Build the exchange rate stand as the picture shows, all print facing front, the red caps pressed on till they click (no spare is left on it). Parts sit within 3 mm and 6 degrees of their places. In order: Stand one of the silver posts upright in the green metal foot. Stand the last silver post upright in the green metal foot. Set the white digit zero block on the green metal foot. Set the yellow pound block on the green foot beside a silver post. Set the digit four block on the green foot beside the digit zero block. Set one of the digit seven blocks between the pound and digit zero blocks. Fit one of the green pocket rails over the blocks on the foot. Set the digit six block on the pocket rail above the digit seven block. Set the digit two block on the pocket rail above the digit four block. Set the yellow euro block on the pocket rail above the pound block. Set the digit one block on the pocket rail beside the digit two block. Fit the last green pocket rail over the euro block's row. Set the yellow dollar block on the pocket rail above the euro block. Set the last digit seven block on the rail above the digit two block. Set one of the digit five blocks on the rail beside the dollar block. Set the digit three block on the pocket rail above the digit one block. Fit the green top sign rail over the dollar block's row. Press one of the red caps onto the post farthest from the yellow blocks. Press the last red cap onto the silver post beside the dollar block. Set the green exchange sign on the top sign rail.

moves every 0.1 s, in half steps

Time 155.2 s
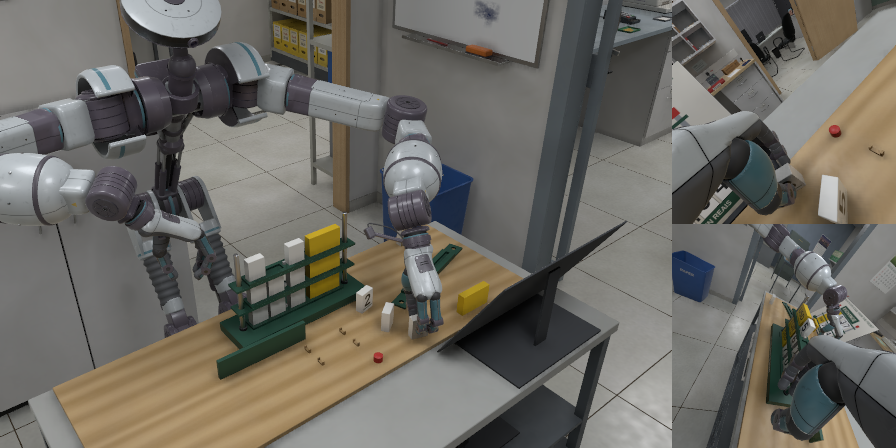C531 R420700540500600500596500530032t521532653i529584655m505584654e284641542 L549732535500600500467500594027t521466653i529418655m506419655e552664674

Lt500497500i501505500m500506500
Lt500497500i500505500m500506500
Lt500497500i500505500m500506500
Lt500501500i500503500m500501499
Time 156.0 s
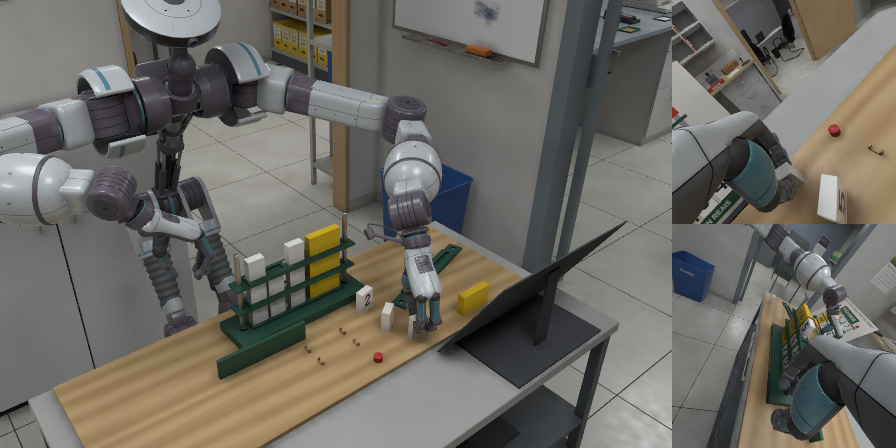C531 R420700540500600500596500530032t521532653i529584655m505584654e284641542 L549732535500600500467499594015t522461653i529426654m506426654e552664674

L497454500i500514495m500508497
L486436505
L471422506500498500500
L438426513502496501500e504466505
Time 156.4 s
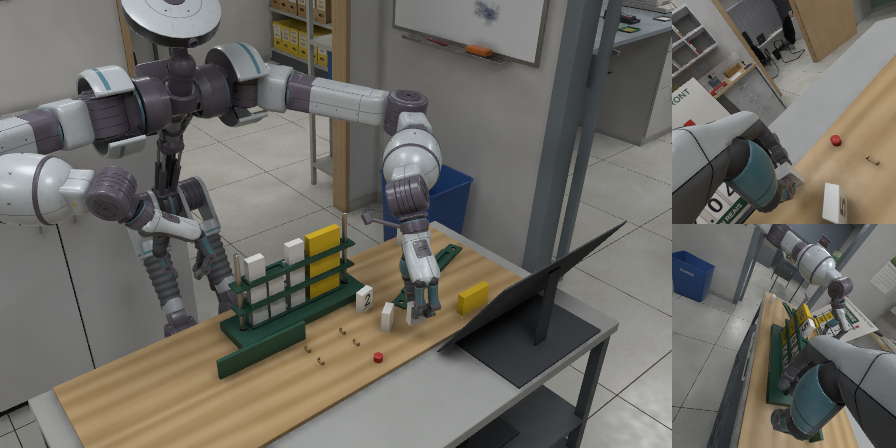C531 R420700540500600500595500530032t521532653i529584655m505584654e284641542 L547721535500600500467500594014t521460652i530426654m505426654e553659675

L407434521502496501500e503466502
L391438526502494501500e503468500
L388438526502494501500e500472493
L389434525500494500500e498470486
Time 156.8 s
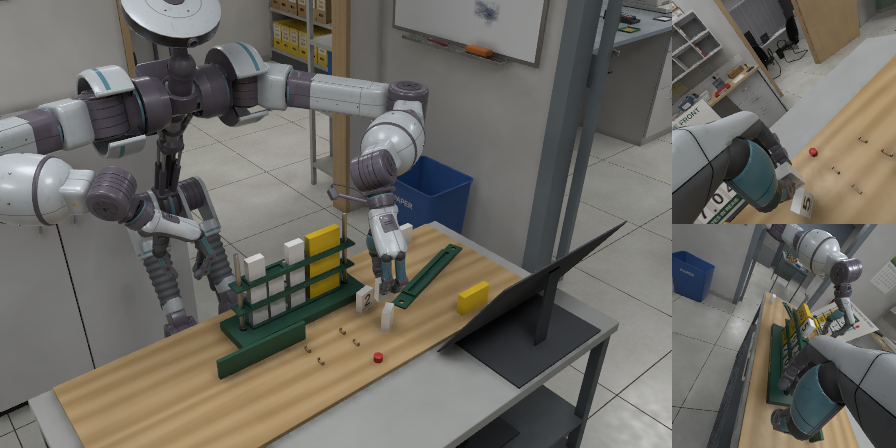C531 R419700540500600500596500530032t521532653i529584655m505584654e284641542 L527708540499600500463500593014t521460652i530426654m505426654e554653675

L390430523500494500500
L390430523500492500500
L392426521497490500500
L392426521494488501500e487460460
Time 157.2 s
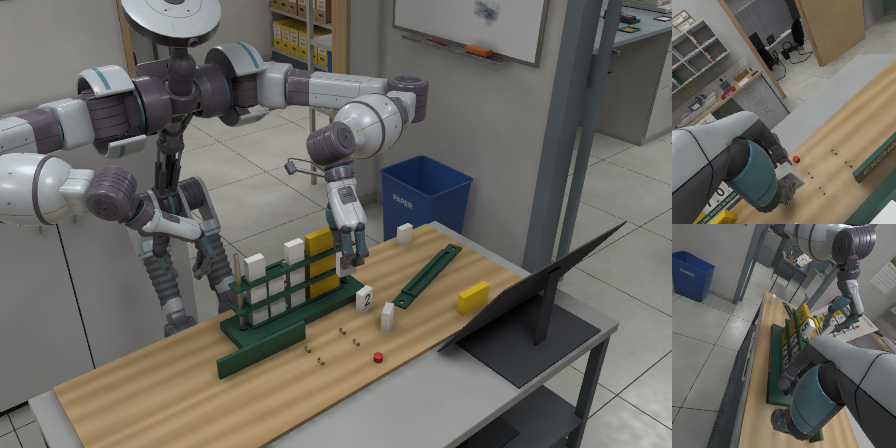C531 R420700540500600500596500530032t521532653i529584655m505584654e284641542 L508695544500600499459501591014t521460652i530426654m505426654e552647670

L390428520490486500500e485460456
L386434519486484499500e483466450
L381450519481484498500e475480436
L382468517480484497500e473482432
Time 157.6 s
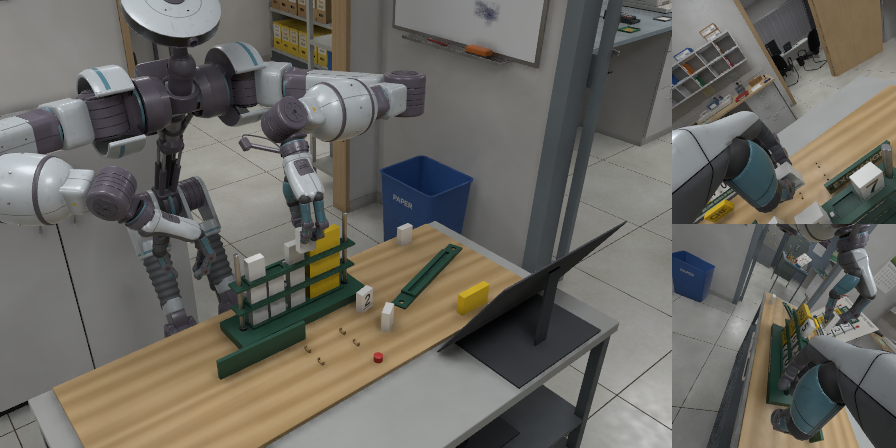C531 R419700540500600500595500530032t521532653i529584655m505584654e284641542 L483680549501599488448511585014t521460652i530426654m505426654e549641661

L392482514481486496500
L423504510487490498500
L456520505493494500500
L486520502
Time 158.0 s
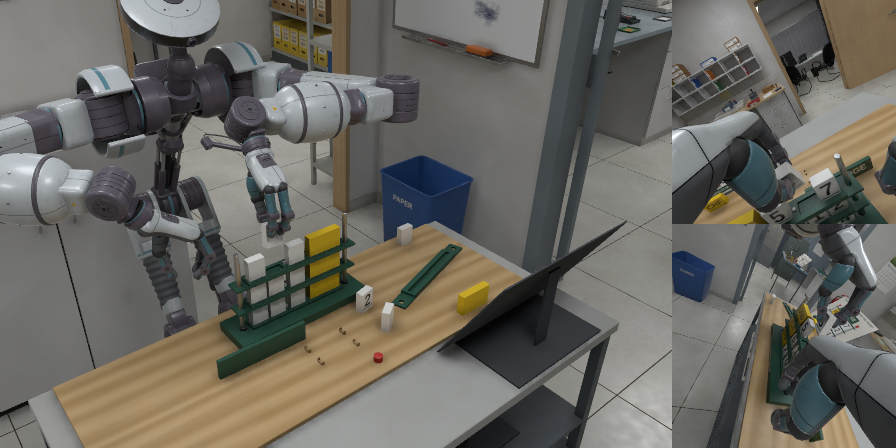C531 R419700540500600500596500530032t521532653i529584655m505584654e284641542 L466679550504597477442521579014t521460652i530426654m505426654e544641650

L496510502
L500504500
hold
hold
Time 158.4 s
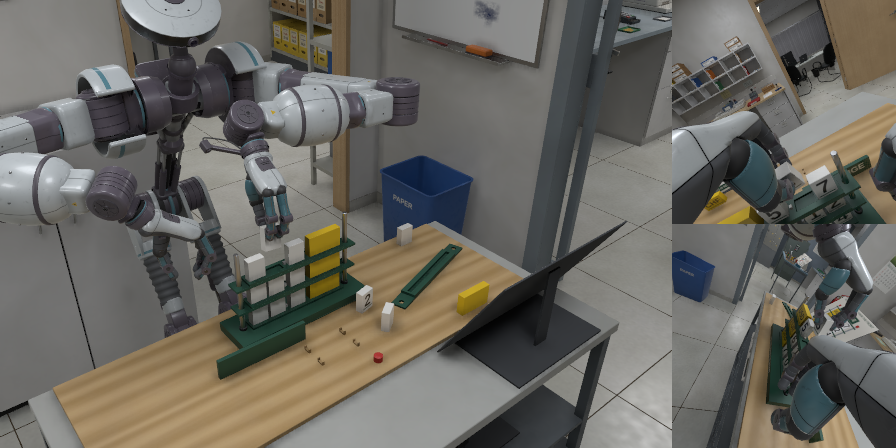C531 R420700540500600500596500530032t521532653i529584655m505584654e284641542 L466681550504597477442521579014t521460652i530426654m505426654e544642649

L500500500
hold
Lt501479493
hold
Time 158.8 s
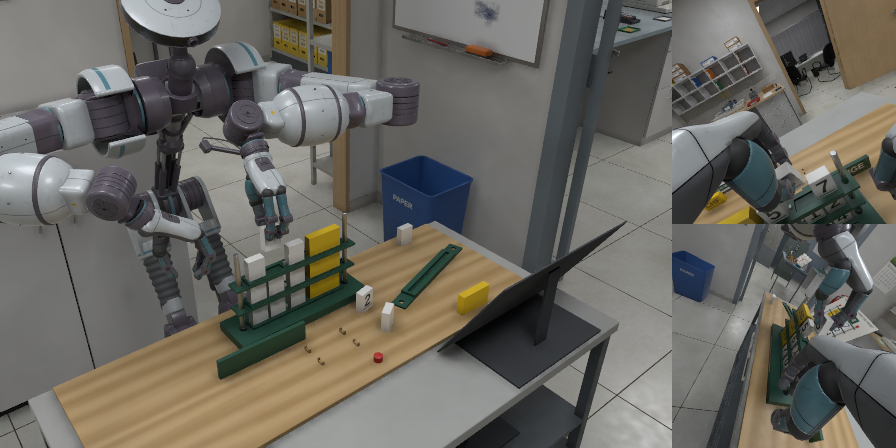C531 R420700540500600500596500530032t521532653i529584655m505584654e284641542 L466681550504597477442521579014t521460652i530426654m505426654e544642649

hold
L501516498498502496500
L502534497496504492500
L501552498496504495500e504524505
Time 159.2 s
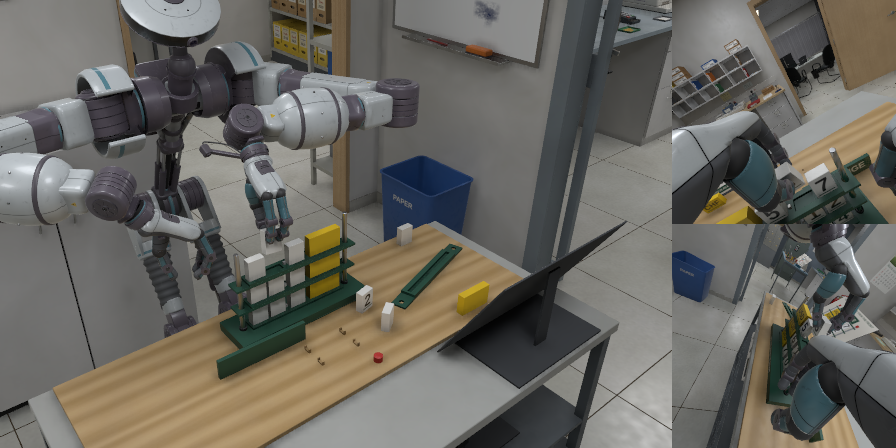C531 R419700540500600500596500530032t521532653i529584655m505584654e284641542 L466684550506597476444523579014t521460652i530426654m505426655e544643649

L501554498e502526504
L501544498
L500532500
L498516499
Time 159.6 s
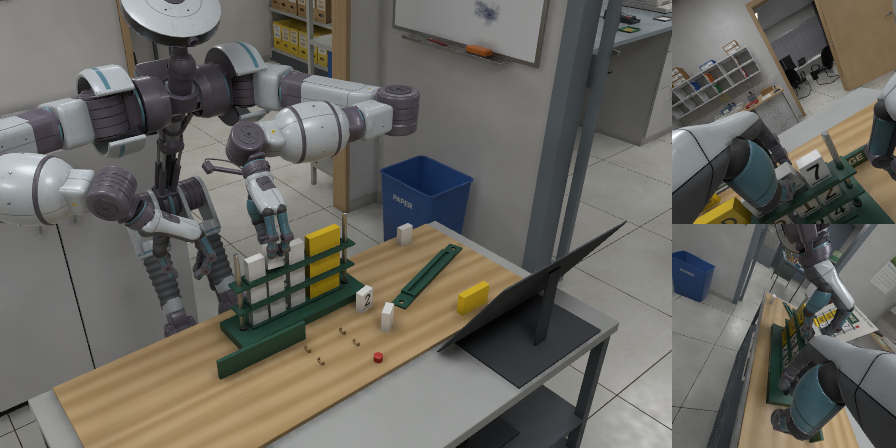C531 R420700540500600500596500530032t521532653i529584655m505584654e284641542 L466693550506597475444524580014t521460652i530426654m505426655e544648650

L499512502
L498506503
L496504505502500501500
L499500502506500505500
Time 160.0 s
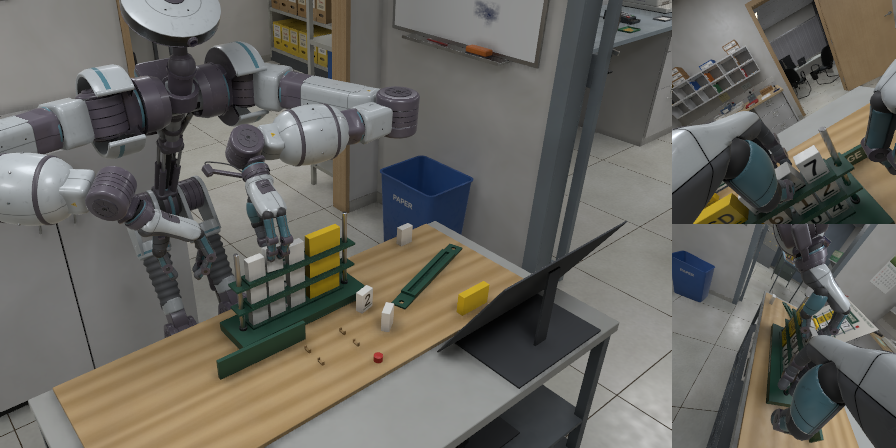C531 R420700540500600500596500530032t521532653i529584655m505584654e284641542 L466694550506597475444524580014t521460652i530426654m505426655e544649650

L502500497511500508500
L509500492518500513500
L511502488522500517500e502490501
L513500490519500514500
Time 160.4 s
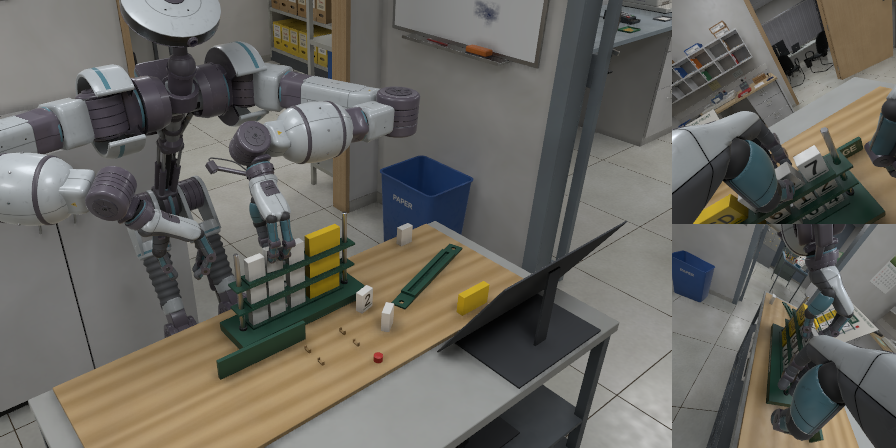C531 R420700540500600500596500530032t521532653i529584655m505584654e284641542 L467694550500599484443513581014t521460652i530426654m505426655e544649650

L510500493513500510500
L504500495510500500500
L498504493510500490500
L490504493510500487500
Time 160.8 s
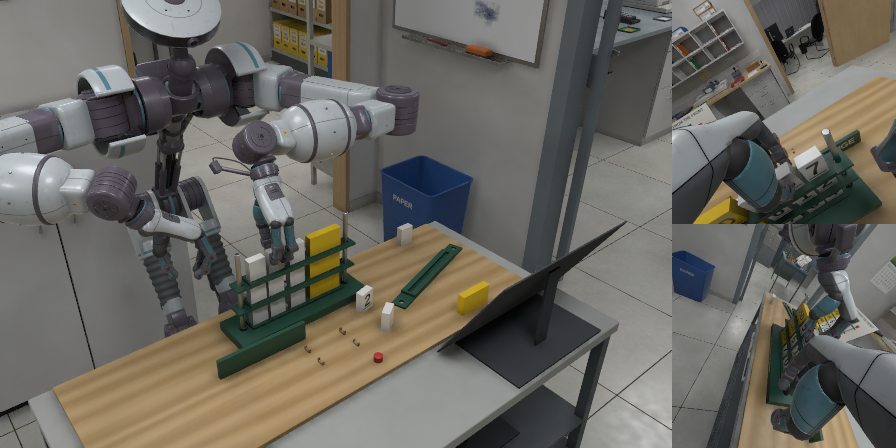C531 R420699540500600500596500530032t521532653i529584655m505584654e284641542 L468695549497600495443502582014t521460652i530426654m505426655e543647648

L492502491506498489500
L494504495
L498504499501500498500
hold
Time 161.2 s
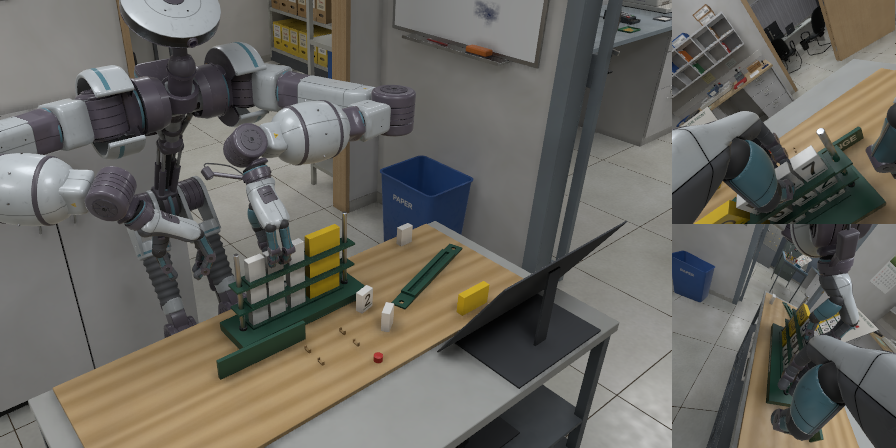C531 R419700540500600500595500530032t521532653i529584655m505584654e284641542 L467696548502600498442503582014t521460652i530426654m505426655e541646644

hold
hold
hold
R500498473 Lt500490497i500507498m501505498
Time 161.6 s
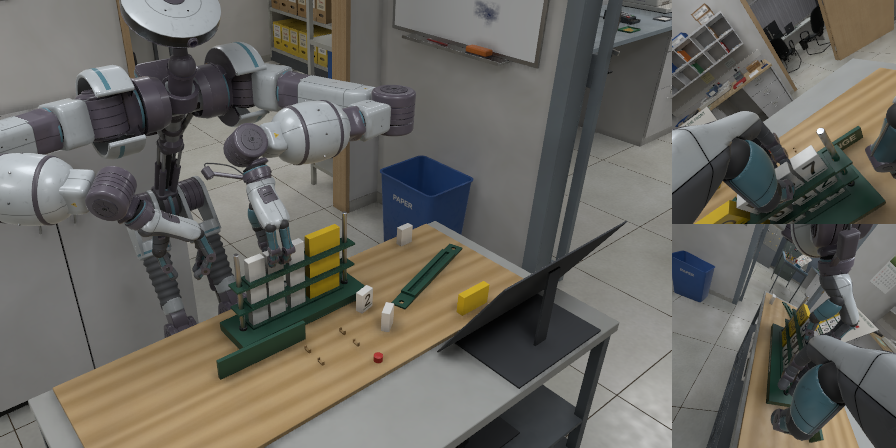C531 R419700540500600500596500530032t521532653i529584655m505584654e284641542 L467696548501600498443502582014t521460652i530426654m505426655e541646644

R502494444 L500500500t501500500i500501500m500501500
R501492408 Lt500501500i500499500m500499500
R503494385e525494484
R502500374e533492480 Lt500500499i500499500m500499500
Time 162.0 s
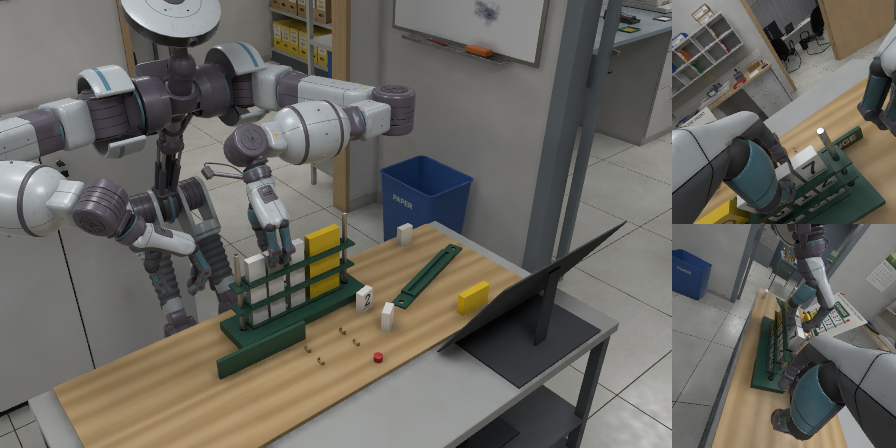C531 R420698521501600501595499530032t521532653i529584655m505584654e287641540 L467696548502600498443502582018t521463653i530424654m505425655e541646644

R503504380e533494480 L500498500i500499500m500499500
R501508406 L500478500t500504500i500495500m500494500
R500506433 L506452502500498500500t500503501i500496500m500495500e500470503
R500504467 L534438515500494500500t500505501i500495500m500493500e514462528
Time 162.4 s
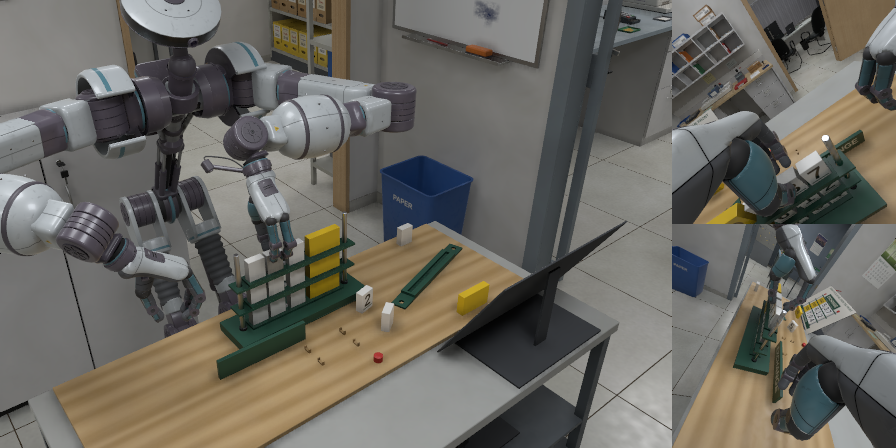C531 R420700503500600501595499530032t521532653i529584655m505584654e293641536 L468690548501600498442502581026t521466653i530420655m505420655e541643644

R500502490 L568436529501488498500t500502501i500498500m500497500e528464553
L601444538501484498500t500505500i500495500m500495499e537472575
L617456537501482498500t500508500i500493500m500493500e538480583
L626474532500478500500t500510500i500491500m500491500e533494582
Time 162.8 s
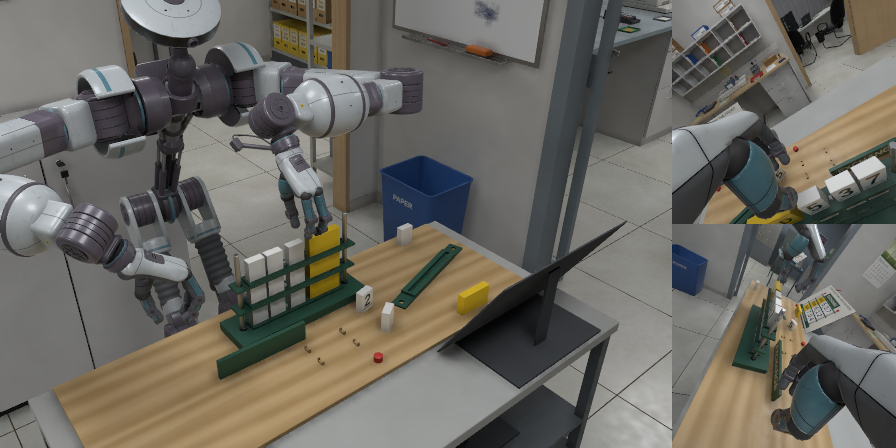C531 R420700503500600500595500530032t521532653i529584655m505584654e294641536 L485680554502600499435503576036t521471653i530415655m505414654e547637657

L629492524501478498500t500506500i500493500e530502580
L626524522501478498500t500502500e527516575
L620544523501482498500e523524572
L613564529500486500500e521534576
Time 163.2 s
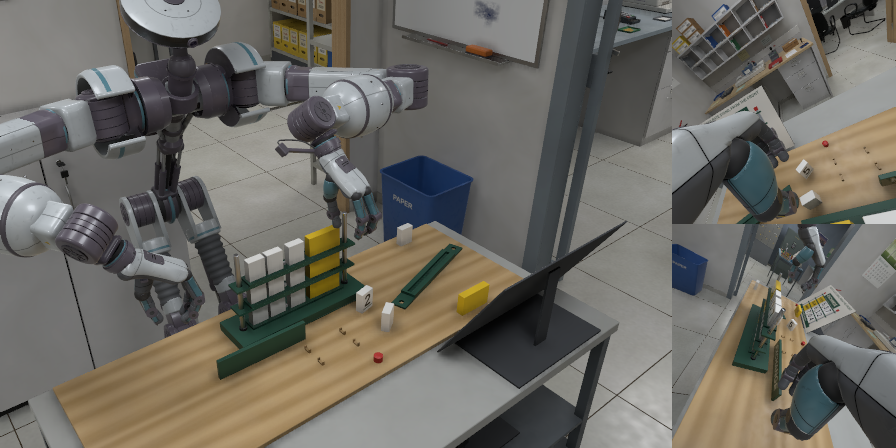C531 R420700503500600500596500530032t521532653i529584655m505584654e294641536 L513685559503600500423502564049t521476653i530408655m505408655e553640673

R500498500 L608570539500488500500e519536582
L601576548500490500500e517538588
L597576555500494500500e513536590
L595574561499496502500e510532597
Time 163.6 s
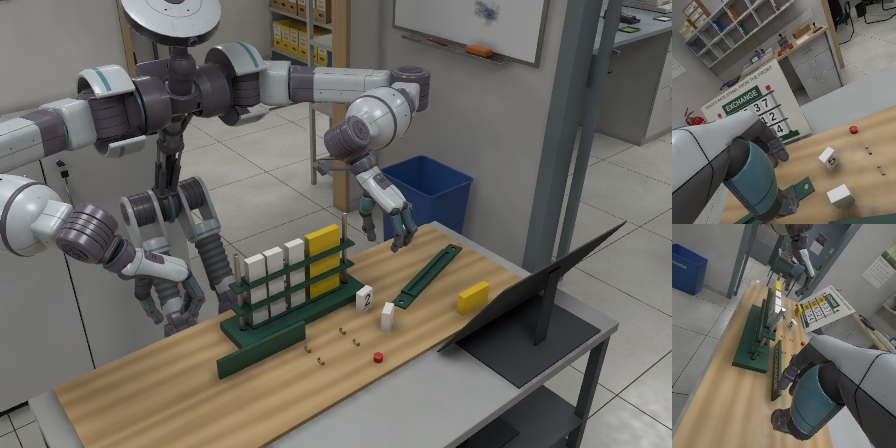C531 R420700503500600500596500530032t521532653i529584655m505584654e294640536 L531698568502600500420501560048t521476653i530408655m505407655e556647690

L591570565499496502500e506528599
L585564566e503520597
L581560565
L577558565500498500500
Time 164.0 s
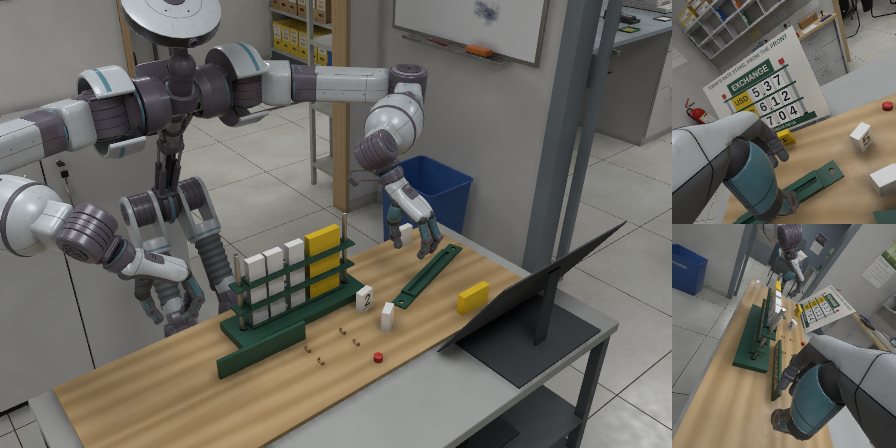C531 R420700503500600500596500530032t521532653i529584655m505584654e294641536 L551713583501600500419501559048t521476653i530408655m505407655e557652709

L573552562
L565554556
L556558549e491508556
L534558531
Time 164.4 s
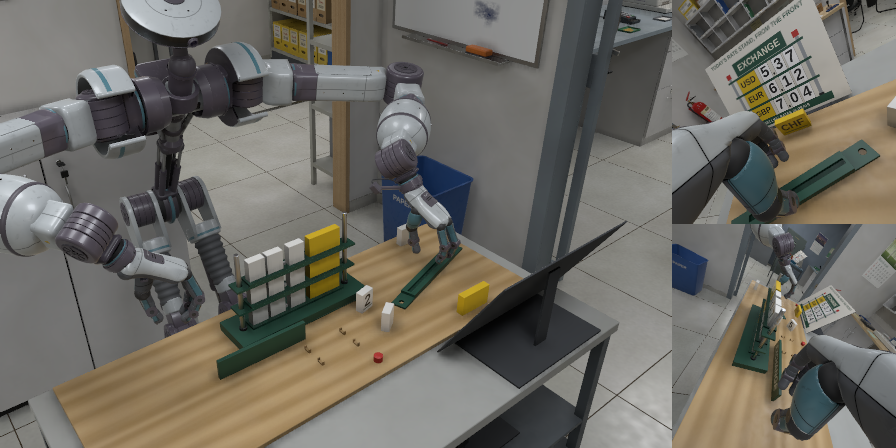C531 R420699503500600500596500530032t521532653i529584655m505584654e294641536 L564724594501600500419501558048t521476653i530408655m505407655e555655723

L516550512
L500538500499500502500
L500516497
hold
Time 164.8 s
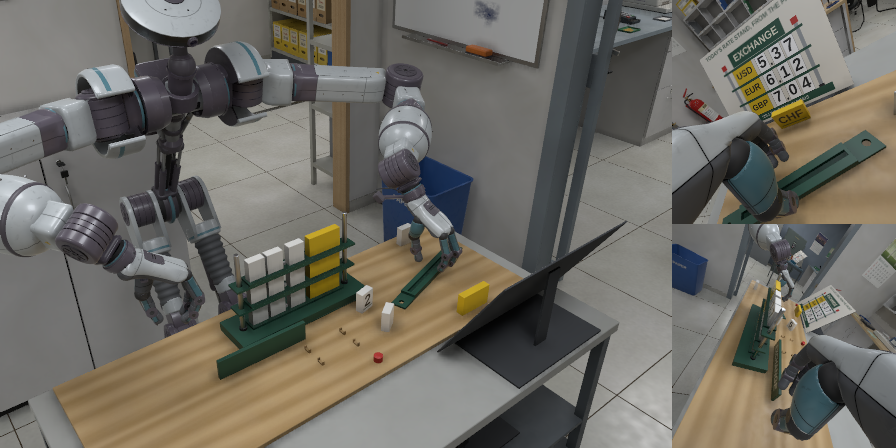C531 R420700502500600500596500530032t521532653i529584655m505584654e294640536 L564731594501600500419501558049t521476653i530408655m505407655e555657724

hold
hold
hold
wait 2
L499518502
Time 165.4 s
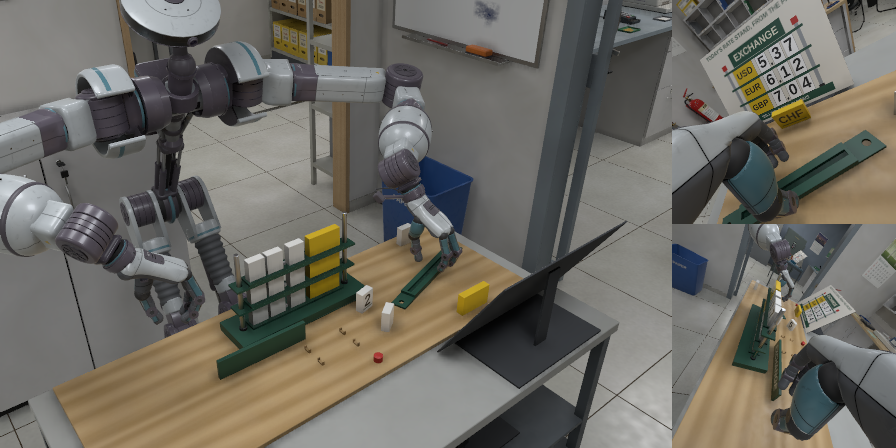C531 R420700503500600500596500530032t521532653i529584655m505584654e294640536 L564730594501600500418501558049t521476653i530408655m505407655e555657724

L498536503
L498544503
L500534500t501498500i500502500m500502500
L500522500t501494500i500505500m500506500
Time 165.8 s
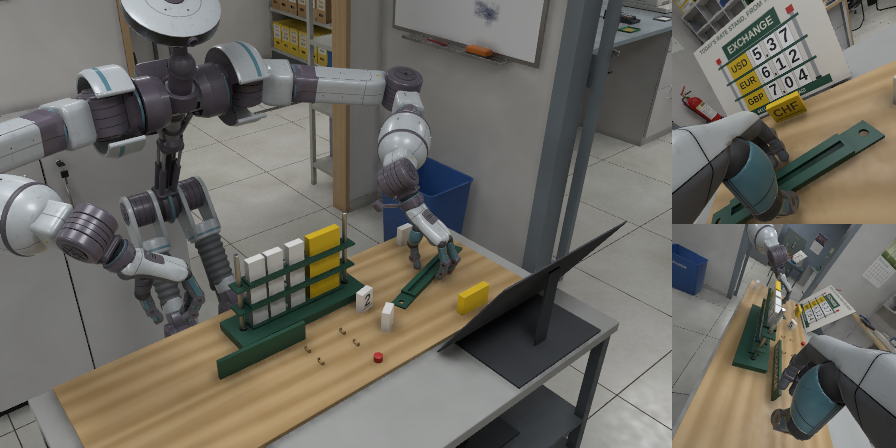C531 R420700503500600500595500530032t521532653i529584655m505584654e294640536 L564738595500600500418500558048t521476653i530408655m505408655e555660724

L500512500t500491500i500508500m500509500
Lt500489500i500510500m500505500
Lt500495500i500505500m500506500
Lt501497499i500501499m500502499
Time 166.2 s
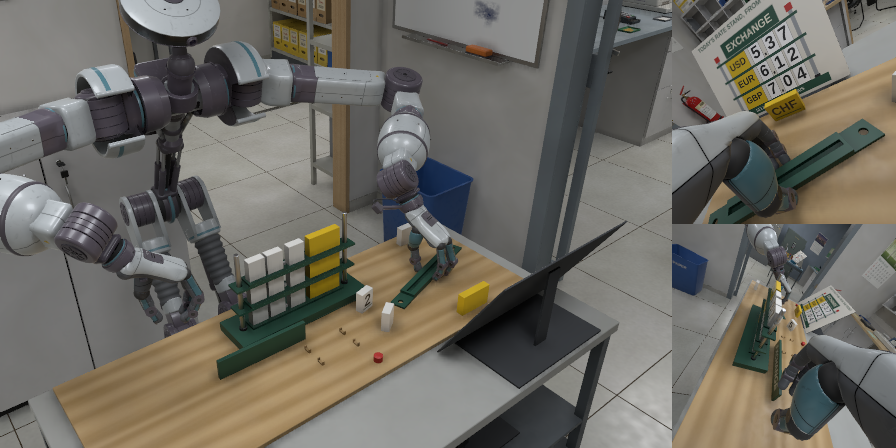C531 R419700503500600500596500530032t521532653i529584655m505584654e294640536 L564738595500600500419500558037t521472654i530415655m505415655e555660724

Lt501492498i500504499m500503499
L502506501500500497500t502485497i500507498m501504498
Lt502482496i500508498
L503504500i500508498m500505499
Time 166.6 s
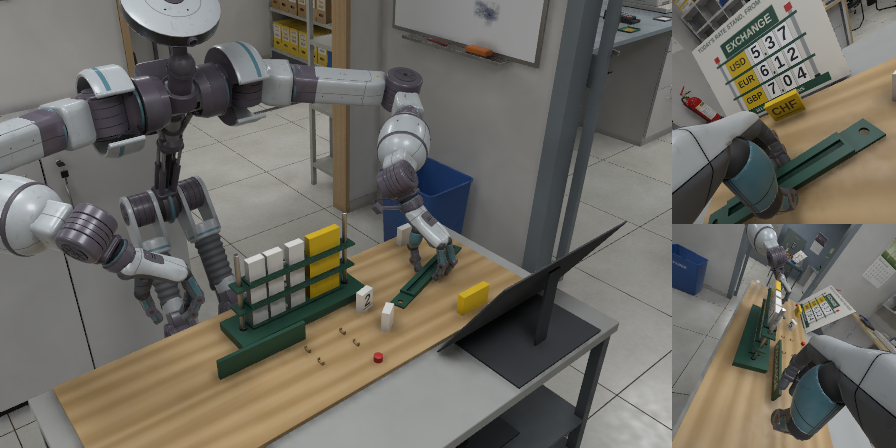C531 R420700503500600500595500530032t521532653i529584655m505584654e294640536 L564738595501600500419501558036t521473653i530417654m506416654e555660724

hold
Li499508498
L503502500
L503500500
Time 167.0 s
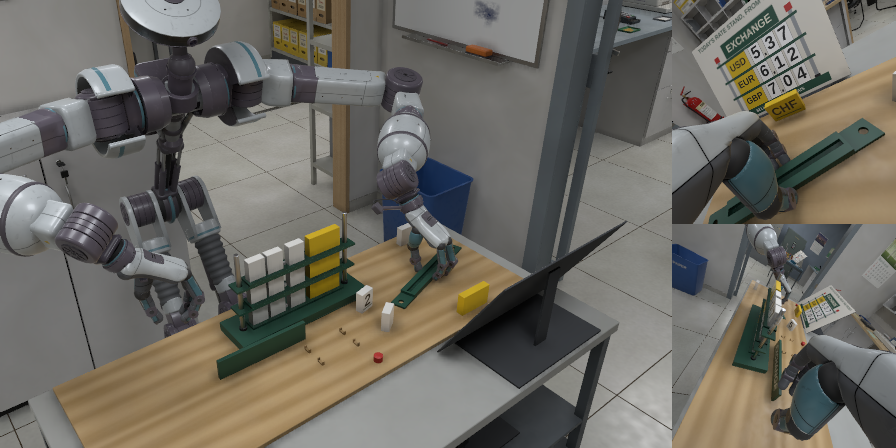C531 R420700503500600500595500530032t521532653i529584655m505584654e294640536 L564738595501600500419501558035t521472653i530416654m505416655e555660724

L502494501
L500474500e502484504
L498450499
L494426495
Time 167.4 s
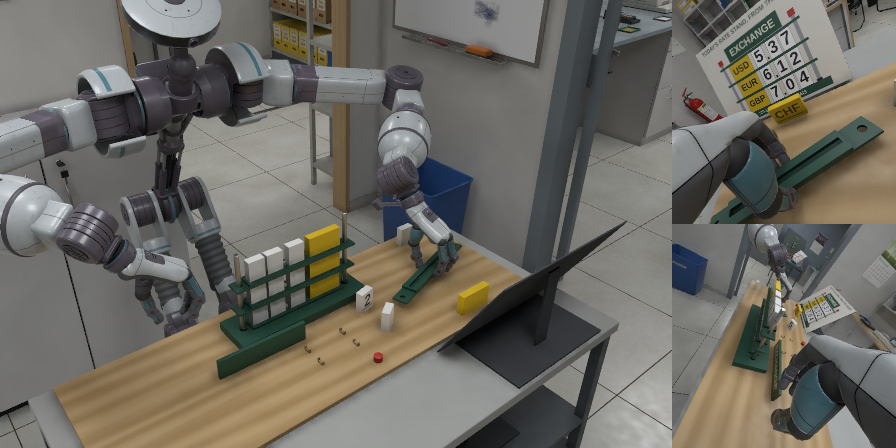C531 R420700503500600500595500530032t521532653i529584655m505584654e294641536 L564734595501600499419501558035t521471653i529416654m505416655e555658724

L482416487500502497500
L461408468499504494500e506474475
L438406449496504492500e509476452
L421406439496504489500e510474433
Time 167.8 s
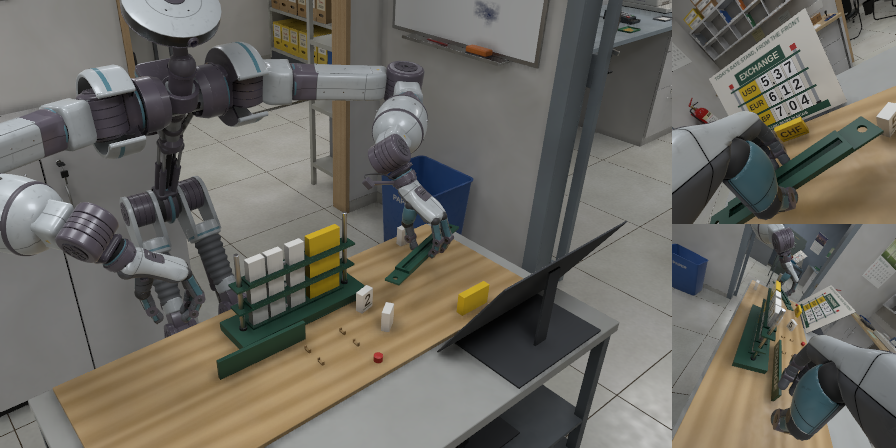C531 R420699503500600500595500530032t521532653i529584655m505584654e294641536 L557716589505600497420505559035t521471653i529416654m505416655e556653720

L417410438496506489500
L413412440496506489500
L406414442496506489500t500484497i500509498m501505498e503474412
L401422446496506489500e499470407
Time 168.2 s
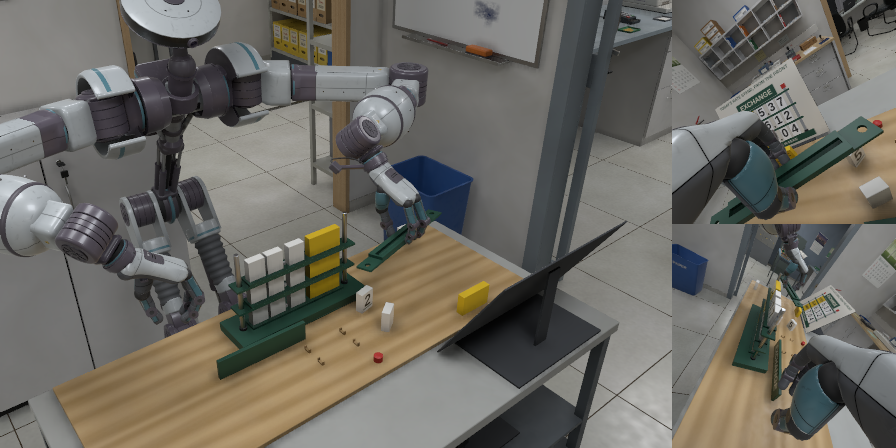C531 R420700503500600500595500530032t521532653i529584655m505584654e294641536 L540698577512599493423514562035t521471653i529416654m505416655e557649705

L398424446496508489500e497468408
L390434450493508490500e492472404
L385436454493508490500e489474402
R500500500 L380444460493510490500e483472400
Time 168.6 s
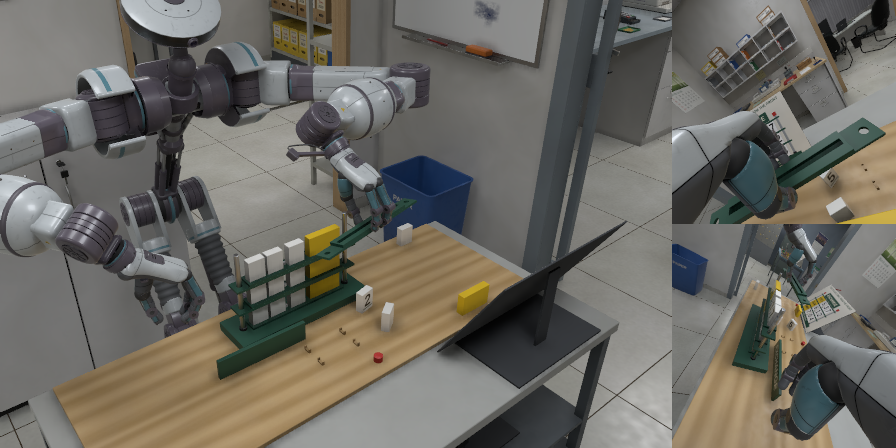C531 R420700503500600500595500530032t521532653i529584655m505584654e294641536 L518684566519597488427523565035t521471653i530416654m506416655e556643685

L378450466491512488500e477472400
L372460474488514489500e473478402
L370466483486516489500e469484407
L373474493483518490500e473488420
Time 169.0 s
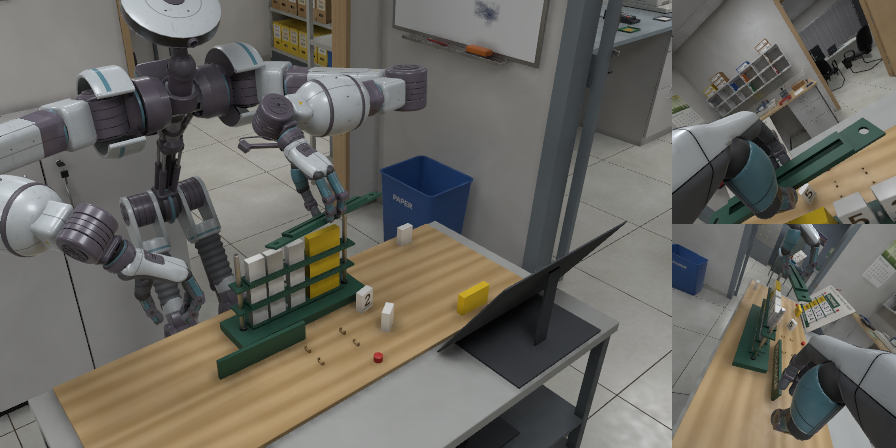C531 R420700503500600500595500530032t521532653i529584655m505584654e294641536 L493675560525594478436533569035t521471653i530416654m506416655e551638666

L384482501482520491500e475490436
L421510506486516495500e484506461
L459528504492510497500
L489534502
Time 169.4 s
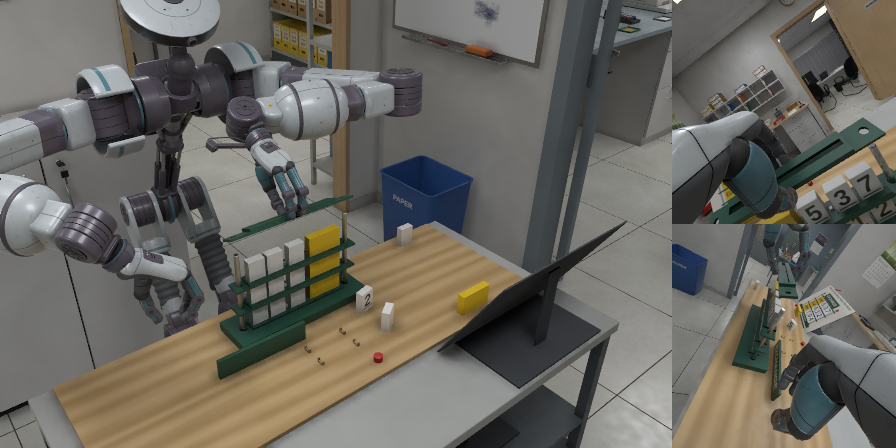C531 R419700503500600500596500530032t521532653i529584655m505584654e294640536 L476675560527590466445543572035t521471653i530416654m506416655e547639656

L500516500
hold
hold
hold
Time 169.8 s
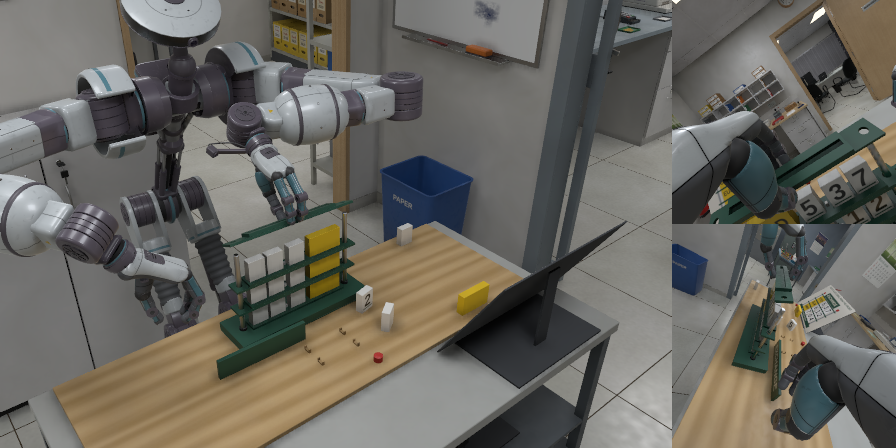C531 R420700503500600500595500530032t521532653i529584655m505584654e294640536 L476677560527590466446543572035t521471653i530416654m506416655e547640656

L500500500
hold
hold
hold
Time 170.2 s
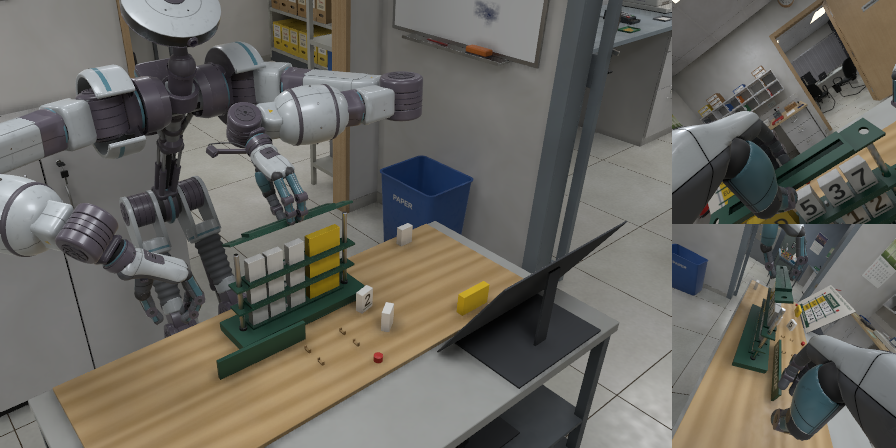C531 R420700503500600500595500530032t521532653i529584655m505584654e294640536 L476677560526590466446543572035t521471653i530416654m506416655e547640656

hold
L500512497
L500526493500498497500
L500526493t502485497m500506498
L502512494
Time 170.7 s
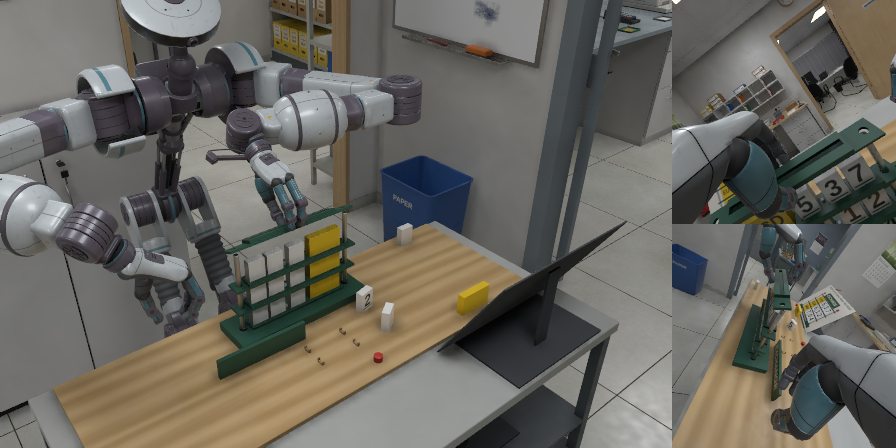C531 R420700503500600500596500530032t521532653i529584655m505584654e294640536 L476681560528590466446544572035t521471653i530416654m506416655e547643654

L504504495
L505502494
L506502492e500494500
L506502492502500501500
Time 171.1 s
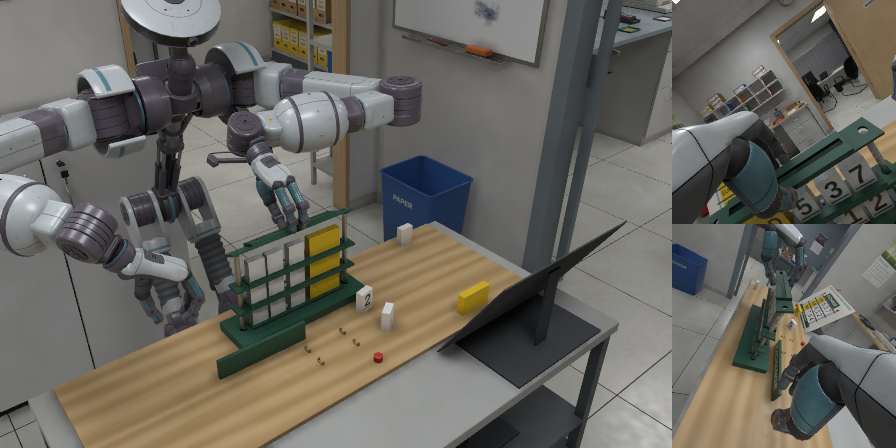C531 R420700503500600500595500530032t521532653i529584655m505584654e294641536 L477682558528590466446544571035t521471653i530416654m506416655e547643655

L506500492513500510500
L507496490526500519500
L509498492534500525500
L508502493534500525500e500492503
